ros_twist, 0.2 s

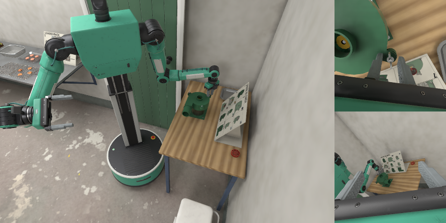R 480 -225 615, 9 99 -11, 91 -13 -40, 110. L 142 658 157, 1 -1 -100, -26 97 -1, 30. Base. Camera 1116 -29 1151, -66 22 -72, 34 94 -2

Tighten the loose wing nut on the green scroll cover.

right_twist: {linear: {x: 0.000, y: 0.000, z: 0.000}, angular: {x: 0.00, y: 0.00, z: 0.00}}
right_gripper: {position: 0.110}
left_twist: {linear: {x: 0.000, y: -0.003, z: 0.002}, angular: {x: 0.00, y: 0.00, z: 0.00}}
left_gripper: {position: 0.000}
cmd_vel: {linear: {x: 0.000, y: 0.000}, angular: {z: 0.00}}
